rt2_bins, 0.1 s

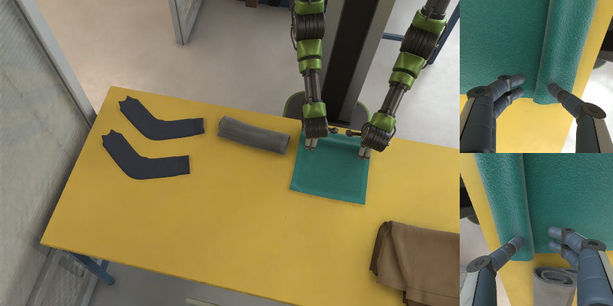R 429 -87 834, -5 0 -100, 100 0 -5, 34, tips 0 -26 145, 12 26 147, -12 25 146. L 428 111 835, -5 0 -100, -100 0 5, 34, tips 0 26 145, 12 -25 147, -12 -25 147. Base. Camera 1324 -147 2328, -45 -14 -88, -23 97 -3

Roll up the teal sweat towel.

0 128 128 129 128 128 128 186 128 128 128 128 128 128 128 128 128 128 128 129 128 127 128 186 128 128 128 128 128 128 128 128 128 128 128 128
